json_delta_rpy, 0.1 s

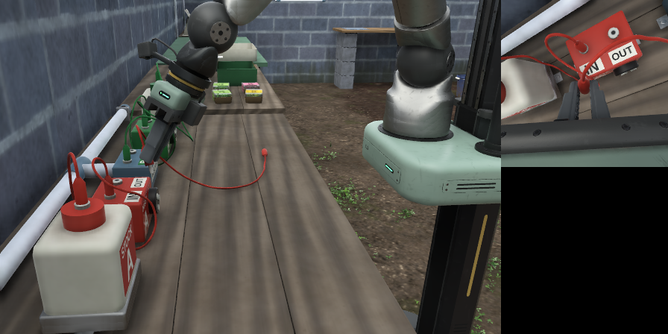R 608 241 155, 48 6 -88, -32 -92 -23, 13. Base. Camera 507 926 397, -9 -93 -37, -100 9 0

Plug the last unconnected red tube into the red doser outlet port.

{"arm": {"position": {"x": 10.3, "y": -11.2, "z": -1.5}, "rotation": {"roll": -2.5, "pitch": -2.4, "yaw": 2.3}, "grip": 0.00}}
